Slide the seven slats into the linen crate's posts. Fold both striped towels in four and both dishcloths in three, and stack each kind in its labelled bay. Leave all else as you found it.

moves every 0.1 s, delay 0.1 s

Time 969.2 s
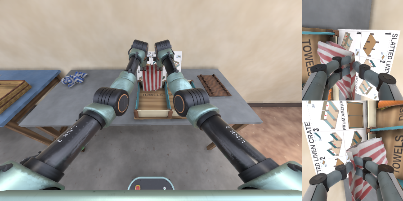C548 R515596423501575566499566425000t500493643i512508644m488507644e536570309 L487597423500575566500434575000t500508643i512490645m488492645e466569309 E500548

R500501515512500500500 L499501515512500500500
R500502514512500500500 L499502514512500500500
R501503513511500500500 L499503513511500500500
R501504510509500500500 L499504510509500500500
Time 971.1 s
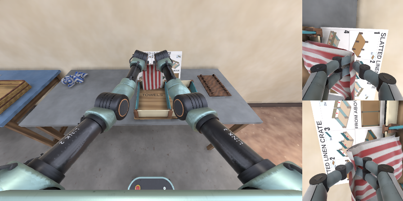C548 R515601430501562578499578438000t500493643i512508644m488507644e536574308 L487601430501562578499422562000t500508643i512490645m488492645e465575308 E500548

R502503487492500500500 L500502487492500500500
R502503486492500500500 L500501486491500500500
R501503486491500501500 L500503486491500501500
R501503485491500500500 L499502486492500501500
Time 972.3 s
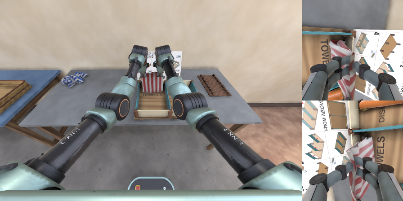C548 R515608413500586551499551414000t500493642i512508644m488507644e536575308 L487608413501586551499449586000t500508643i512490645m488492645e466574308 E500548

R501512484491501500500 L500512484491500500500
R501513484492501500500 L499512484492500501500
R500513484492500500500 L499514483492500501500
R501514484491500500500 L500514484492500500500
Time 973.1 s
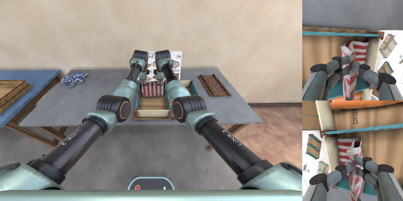C548 R515620400500596529498529404000t500493642i512508645m488507644e536577307 L487620400501596529500471596000t500508643i512490646m488492645e466577307 E500548

R501517484492500500500 L500517484492500500500
R501517484492500500500 L500517484492500500500
R501516484493500500500 L500516485493500500500
R500517484493500500500 L499517485493500500500
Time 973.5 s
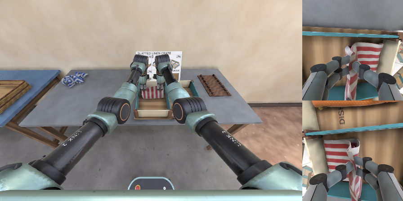C548 R516627394500598518499518402000t500493642i512508645m488507644e536579307 L487627393501598518500482598000t500508643i512490646m488491645e466579306 E500548

R500517485493500500500 L499517484493500500500
R501517485493500500500 L500516484493500500500
R501517485493500500500 L500516486493500500500
R500514487494500500500 L500515487494500500500
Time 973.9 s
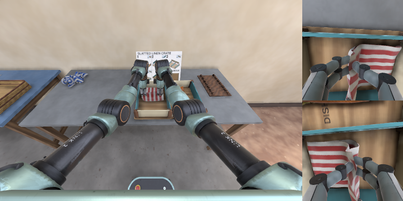C548 R516634388500600509499509400000t500493642i512508645m488507644e536581306 L487634388501600509500491600000t500508643i512490646m488491645e466581306 E500548

R500512489495500500500 L499512489495500500500
R500509492497500500500 L500508491497500500500
R501506494498500500500 L500505494498500500500
R501503496 L500503496
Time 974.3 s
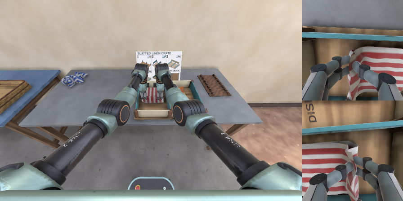C548 R516640383500600501499501400000t500493642i512508645m488507644e536582306 L487640383501600501500499600000t500507643i512490646m488491645e465581305 E500548

hold
R500499498
hold
hold
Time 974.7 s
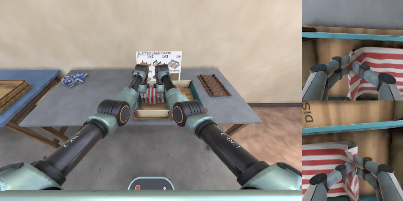C548 R516641382500600500499500400000t500493642i512508645m488507644e536582305 L487641382501600500500500600000t500507643i512490646m488491645e465581306 E500548

hold
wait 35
R500501497499500500500 L499501496499500500500
R500503495498500500500 L499504494498500501500
R500506492497500500500 L499507492497500501500
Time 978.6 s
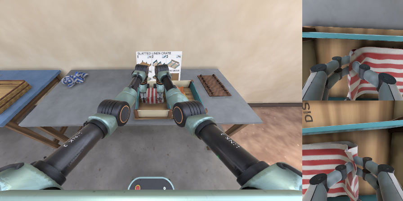C548 R516642382500600499499499400000t500493642i512508645m488507644e536582305 L487641382501600499500501600000t500507643i512490646m488491645e465581305 E500548

R500508490496501500500 L499508490496500500500
R500510489495501500500 L499510488495500500500
R500510489495500500500t500522487 L499510489495500501500
R501510489496500501500 L499510489496500501500
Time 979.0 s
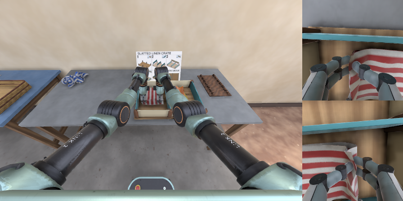C548 R515645379500600494498494400000t500493642i512508645m488507644e537582306 L487645378500600493500507600000t500507643i512490646m488491645e465582305 E500548

R501511489496500501500i500481491 L499510489497500500500
R501511489496500500500m500482491 L500511488497500500500
R500510489 L499510490497500500500
R500508491498500500500 L499509491497500500500m500520490
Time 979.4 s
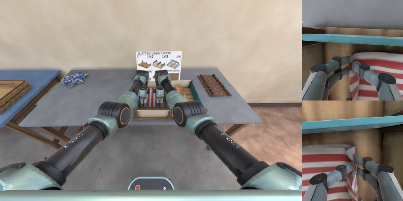C548 R515650375499599488498488401000t500493642i512508645m488507644e537583305 L487650374500599488500512599000t500507642i512490646m488491645e465584305 E500548

R500506493498500500500 L499506494498500500500
R501502497 L500503496
hold
hold
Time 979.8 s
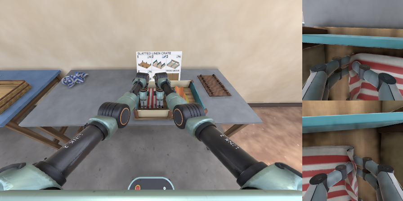C548 R515653372500599485498485401000t500493642i512508645m488507644e537585305 L487653372500599485500515599000t500507642i512490646m488491645e465584305 E500548

L499499499
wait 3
R501500498t500520488i500483491m500484492 Lt500480489i500519491m500518491
R501500497t500509495i500493496m500493497 Lt500491495i500509495m500508495
R500500496499500500500t500494501i500505500m500506501 L499500497499500500500t500506501i500497500m500496500
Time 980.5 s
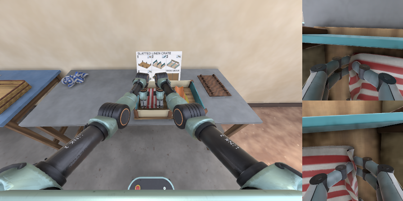C548 R515653372500599485498485401000t500493642i512508645m488507644e537585304 L487653372500599485500515599000t500507642i512490646m488491645e465584304 E500548

R500500495498499499500t500487503i500510502m500511502 L499499496498500500500t500512503i500492501m500491501
R500499495t500486503i500511502m500512502 L499498496498500500500t500514504i500490502m500490502
R500498495498500500500t500490502m500508501 L500498495498500500500i500493501
R500497495t500497501i500503501m500503501 L500497494498500500500t500503500i500497500m500497500
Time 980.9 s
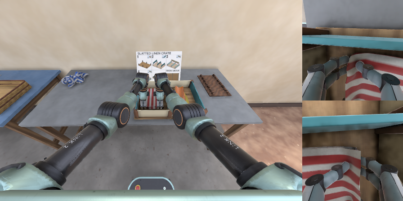C548 R516653371501599483499484401012t500485644i512514646m488514646e537586304 L487653371500599484500516599012t500515644i512485646m488486646e465583305 E500548

R500496496498500500500 L501496495498500500500
R499495495497500500500t500501500m500499500 L501495495498500500500t500499500
R500493495497500500500 L500494494497500500500
R500493494497500500500 L500493494497500500500
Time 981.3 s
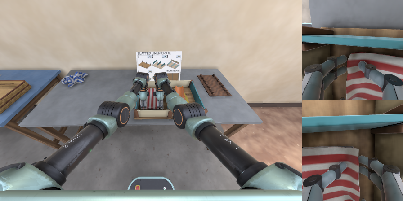C548 R515652369500598480499480402023t500479646i512519647m488519647e537584305 L487652369499598480500520598022t500520645i512481646m488481646e465583305 E500548

R500493493497500500500 L500492494497500500500
R500491494497500500500 L500491495497500500500
R500491495 L500491495
R500489497498500500500 L499489496498500500500
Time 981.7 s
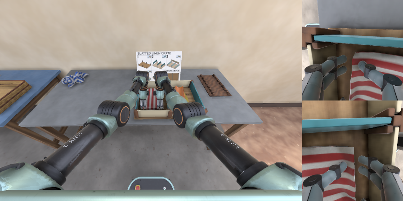C548 R515649367500597476499476403022t500480645i512519647m488519647e537584305 L487649367499597476500524597022t500520646i512481646m488481646e465582306 E500548

R500488497 L500488496
R501483499 L500483499
R500480500 L500480500
R500475503501500500500 L500475504501500500500
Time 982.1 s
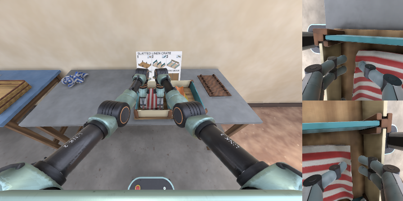C548 R515644367500597474499474403022t500480645i512519647m488519647e536583305 L487644366500597474500526597022t500520646i512481646m488481646e465582305 E500548

R500472507503500500500 L500472507503500500500
R500471513506500500500 L500471513506500500500
R501472518509500500500 L500472518509500500500
R501476522512500500500 L500476523512500500500
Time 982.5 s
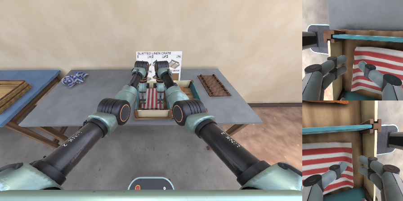C548 R515633370500598478499478402022t500480645i512519647m488519647e536580306 L487633370500598478500522598022t500520646i512481646m488481646e465579306 E500548

R500481524513500500500 L500481523513500500500
R500486520510500500500 L500486520511500500500
R500491513507500500500 L500491513507500500500
R500496506504500500500 L500496506
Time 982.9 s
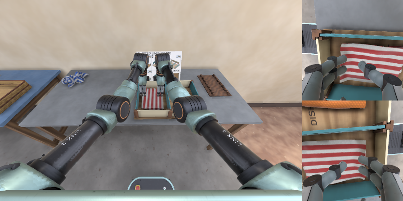C548 R515625380500600494499494400022t500480645i512519647m488519647e536577307 L487625380500600495500505600022t500520646i512481646m488481646e466576307 E500548

R500499501
hold
hold
R503499499501502500500t500498500i500502500m500502500 L497498499501498500500t500509499i500492500m500492500
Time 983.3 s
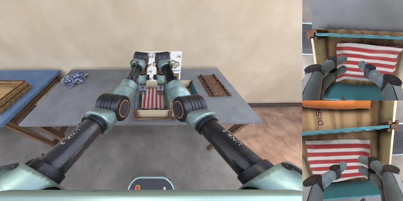C548 R515624382500600498499498400022t500480645i512519647m488519647e536576307 L487624382500600497500503600022t500520646i512481646m488481646e466575308 E500548

R507498499502505500500 L494498499502495499500t500511499i500489500m500489500
R511497499503508501500m500502500 L490497500503492499500t500510500
R515496500504511501500 L487497500504489499500
R519495500504514501500 L484495500504486499500
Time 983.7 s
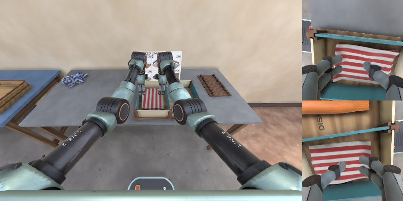C548 R519623383499600501490501400026t500478646i512521647m488521647e537580306 L484623383501600501491499600042t500530645i512471646m488471646e465579306 E500548

R522494499505516501500 L481495500505483499500
R522495499505517501500 L481494500505483499500
R521496499505518501500 L481495500505483499500
R518495499505517501500 L483496500505483499500
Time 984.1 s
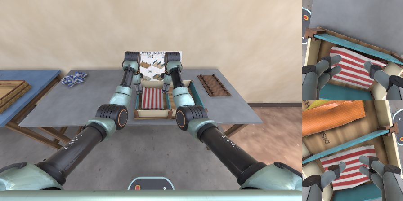C548 R527621383499600507470507405026t500478646i512521647m488521647e540588304 L477621383502600507471494595044t500531646i512470646m488470646e462587304 E500548

R518496499505517501500 L483497499506482499500
R517497499505517502500 L484497498505483498500
R516497498505516503500 L485497497504484496500
R516497497505517504500 L485497497504483495500
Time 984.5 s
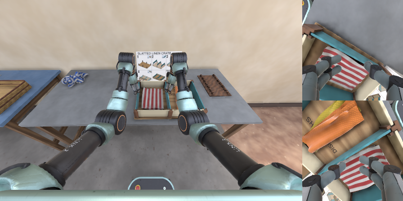C548 R535620383499599516444513418026t500478646i512521647m488521647e543594302 L469620383501599516445487583045t500531646i512470646m488470646e460593302 E500548

R516497496505517505500 L485498497505483495500
R515498495504517505500 L486497497505483496500
R515498494504517505500 L486497496504483496500
R514498494505517505500 L486498496504483495500
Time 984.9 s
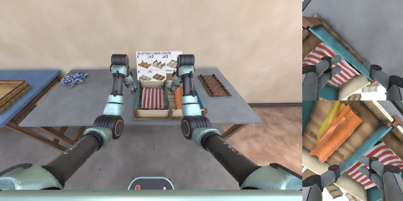C548 R542619382497597523425513435026t500478646i512521647m488521647e547599299 L463619383503597523426487565045t500531646i512470646m488470646e456598299 E500548

R514498493505517505500 L486499495504483495500
R512498493505516505500 L487498495504484495500
R512498493505516505500 L488498495504483495500
R512499492504517505500 L488498495505483495500
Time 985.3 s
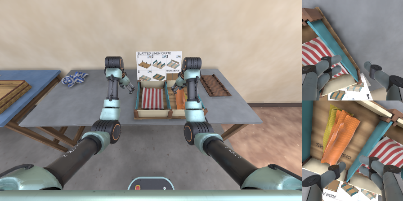C548 R547618380496595531411511456026t500478646i512521647m488521647e551605295 L458618381504595530411490544045t500531646i512470646m488470646e453603296 E500548

R511498492504517504500 L489499494505483496500
R510498492505517504500 L489498494504483496500
R509498492505517505500 L490498494504483495500
R508499491504517506500 L490498494504484494500
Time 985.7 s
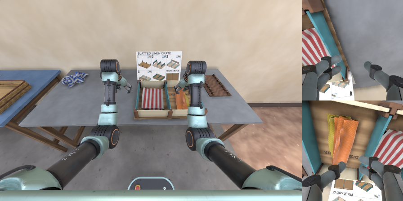C548 R552618377499592538402507481026t500478646i512521647m488521647e553610291 L453618379502593537402494520045t500531646i512470646m488470646e451608293 E500548

R507499492503515506500 L491499494503485494500
R504499494502509504500 L494499496502490497500
R501499498501503501500
R500500499 L501499499500500500500
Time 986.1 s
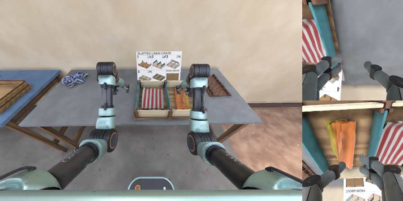C548 R554617375499591542400500498026t500478646i512521647m488521647e555613288 L450618378501591541400500502045t500531646i512470646m488470646e449611290 E500548

hold
R500499498500501500500 L499499499500499499500
R503498494501506503500 L496499496501493497500
R506498490503512507500 L493499493502488494500
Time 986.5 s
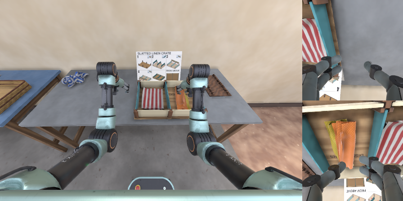C548 R554617374500591542400500500026t500478646i512521647m488521647e554613288 L450617378501591540400501501045t500531646i512470646m488470646e449611290 E500548

R507499488503515509500 L492499491502485492500
R507498487503516509500 L492498490502484492500
R506499486503516508500 L491498490503484492500
R506499485503516508500 L492499489503484492500
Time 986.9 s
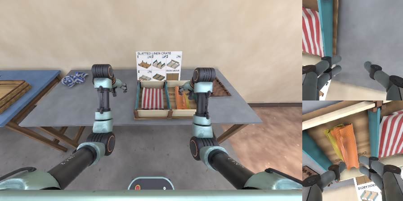C548 R557617370498589546403487521026t500478646i512521647m488521647e558617284 L446617374502590544403512479045t500531646i512470646m488470646e446614287 E500548

R506498484503516509500 L493499489502484492500
R506498484503516509500 L493499489502484492500
R505499485503515508500 L494498489502484492500
R503499485503515508500 L494499488502484492500
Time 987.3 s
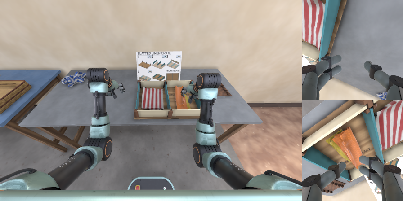C548 R560616364499586551413474542026t500478646i512521647m488521647e561621278 L443617370501588547413524458045t500531646i512470646m488470646e443617283 E500548

R503499486503516509500 L494499489502484492500
R503500486503516509500 L495500489502484491500
R502500487503515509500 L496499490502484491500
R501500488502515510500 L496500491502485491500
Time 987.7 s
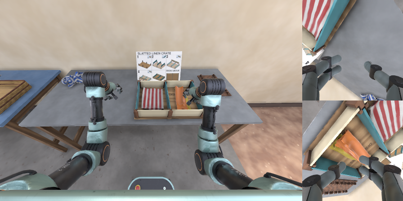C548 R561617358500584555429462559026t500478646i512521647m488521647e562624272 L441617366501586550429536440045t500531646i512470646m488470646e441620279 E500548

R501499489501515510500 L496499491502485491500
R501499489501515510500 L496500491501485491500
R502500488502515510500 L496500491501485490500
R502500488502515510500 L496499491502485490500
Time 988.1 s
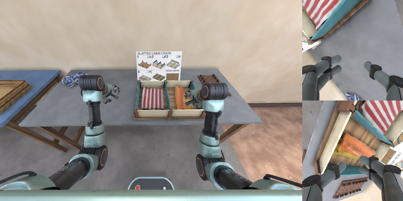C548 R561616354500583556450451572026t500478646i512521647m488521647e563627268 L439617363501585552449545427045t500531646i512470646m488470646e438622276 E500548

R501499489502514510500 L496499491502485490500
R501499489502514511500 L497499491501485490500
R501500489501515511500 L498500491501484490500
R500500490501515510500 L498500491502485491500
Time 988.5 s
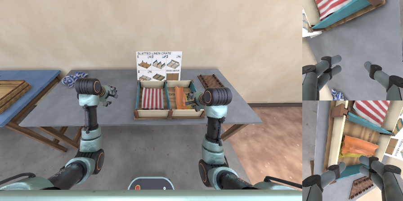C548 R562616349500581559475443578026t500478646i512521647m488521647e565628263 L438617359501584554474553419045t500531646i512470646m488470646e435624273 E500548

R500500491501513509500 L498500492502487492500
R500499492502510508500 L498500493501489493500
R500499494501508505500 L499499495500492495500
R500500496501505503500 L500499496500495497500
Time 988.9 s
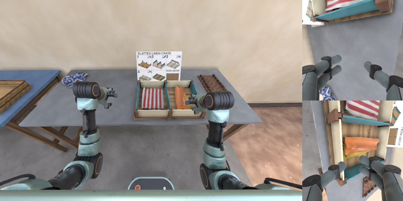C548 R562616346500580560496440580026t500478646i512521647m488521647e566630260 L437617357501583556496556417045t500531646i512470646m488470646e434626269 E500548

R500500498500502502500 L500499498500497498500
R500499498500501501500
R500499499
L500500499
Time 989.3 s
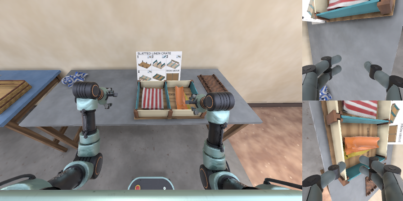C548 R562616346500580560501440580026t500478646i512521647m488521647e565630259 L437617356500583556500556417045t500531646i512470646m488470646e434626269 E500548

hold
hold
B501501500
B503505499
B506510499
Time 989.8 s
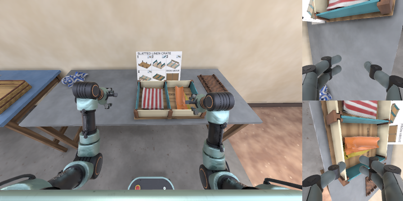C548 R562616346500580560501440580026t500478646i512521647m488521647e565630259 L437617356500583556500556417045t500531646i512470646m488470646e434626269 E500548

B510516498
B514521498
B518527497
B521532496
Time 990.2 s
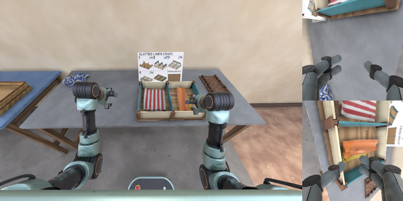C548 R562616346500580560501440580026t500478646i512521647m488521647e565630259 L437617356500583556500556417045t500531646i512470646m488470646e434626269 E500548

B523536496
B526540496
B529545495
B532549494
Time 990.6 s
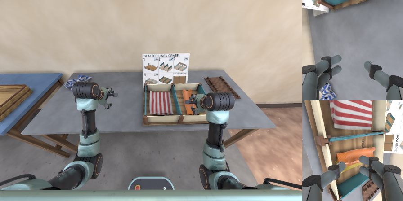C548 R562616346500580560501440580026t500478646i512521647m488521647e565630259 L437617356500583556500556417045t500531646i512470646m488470646e433626269 E500548

B534552494
B535554494
B536556493
B538559493
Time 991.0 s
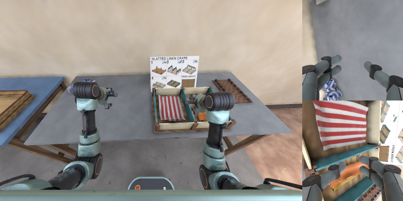C548 R562617346500580560501440580026t500478646i512521647m488521647e565630259 L437617356500583556500556417045t500531646i512470646m488470646e434626269 E500548

B540560493
B541562493
B541562493
B542564493
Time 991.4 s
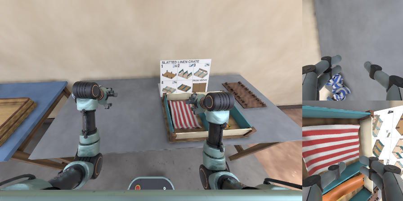C548 R562616346500580560501440580026t500478646i512521647m488521647e566630259 L437617356500583556500556417045t500531646i512470646m488470646e434626269 E500548

B541563493
B540562493
B539561493
B539560493
